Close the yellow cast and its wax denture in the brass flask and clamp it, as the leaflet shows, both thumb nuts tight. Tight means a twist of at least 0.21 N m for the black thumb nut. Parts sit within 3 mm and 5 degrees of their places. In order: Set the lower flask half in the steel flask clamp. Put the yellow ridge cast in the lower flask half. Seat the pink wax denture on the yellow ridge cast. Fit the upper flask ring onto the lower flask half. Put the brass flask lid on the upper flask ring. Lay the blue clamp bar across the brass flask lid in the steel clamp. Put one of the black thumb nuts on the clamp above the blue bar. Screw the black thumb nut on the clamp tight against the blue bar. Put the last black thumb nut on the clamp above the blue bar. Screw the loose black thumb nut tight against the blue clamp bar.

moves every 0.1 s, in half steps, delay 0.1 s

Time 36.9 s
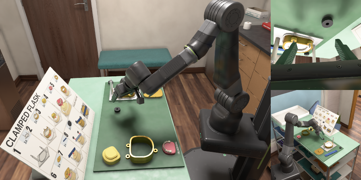C534 R482644436458582540431501427088e580547432

R493498397498432501500
R494500395500434500500
R494500395498434501500
R497500396498432501500
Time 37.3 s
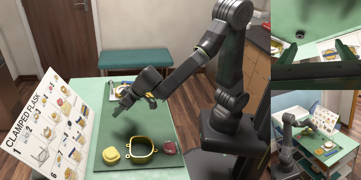C534 R481644415445581518469500405088e585546430

R499498394498430501500
R499498394498432501500
R500498396500434500500
R501498398500434500500
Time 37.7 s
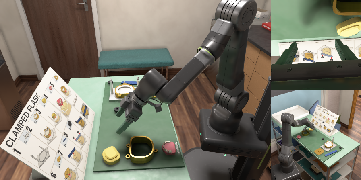C534 R481643392443581489520501402088e586546427

R501498410497440500500
R502498430497452500500
R503498455499470498500
R502498480500488500500
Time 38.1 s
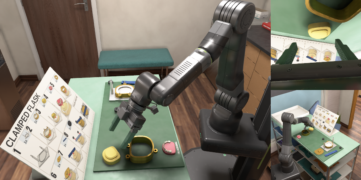C534 R481643376451581469553500415088e583547425

hold
hold
hold
hold
R497510500
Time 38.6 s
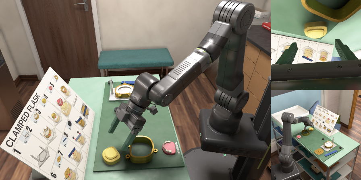C534 R481643375451581469554500416088e583547424

R491522495
R483536491
R481542489
R481542489
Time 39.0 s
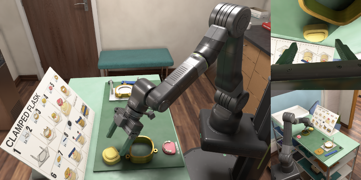C534 R478651373451581469554500416088e577550420

R485534491
R491524495497500500500
R495512496
R497502500
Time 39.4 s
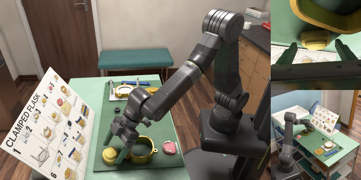C534 R475657372451581468554499416088e572553418

R501500502
hold
R501498502500500500460
R501498502500500500460
R501498502500500500460
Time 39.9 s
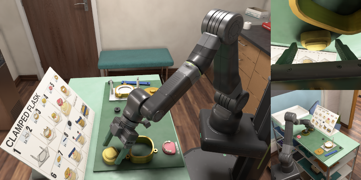C534 R475657371451581468554499416088e572553417

hold
hold
R503498500500500500460
R503498500500500500490
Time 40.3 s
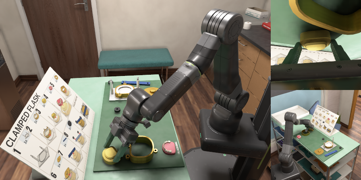C534 R475657371451581468554499416067e572553417

R502498503501500502490
R502498503500500500490
R501498502500500500500
hold
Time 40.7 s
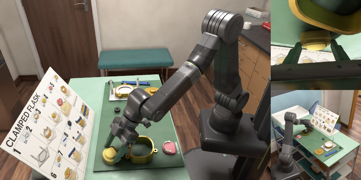C534 R475657371451581468554500416067e572553417

hold
hold
R503486510500506500500
R503472523500512500500
R504458548498526501500
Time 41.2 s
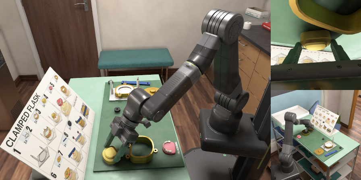C534 R475654374450581470550500414067e574552419

R504450573500542500500
R506446592500552500500
R506448602500560500500
R506454609500564500500
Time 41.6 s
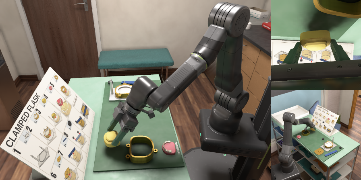C534 R475645389443581487521499402067e582547426

R508464611501564502500
R510478611501562502500
R511490608500562500500
R511496608500564500500
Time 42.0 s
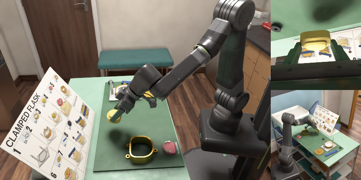C534 R477638416444581518468499405067e585546431

R512498610502564499500
R514500609502564499500
R515500607500564500500
R517498606500564500500
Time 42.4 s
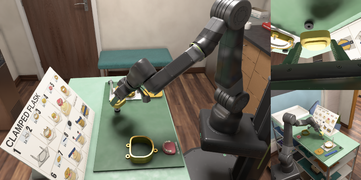C534 R479638439459581541428499431067e581546433

R517500606502564499500
R516506605502564499500
R517512600500562500500
R517522590500554500500
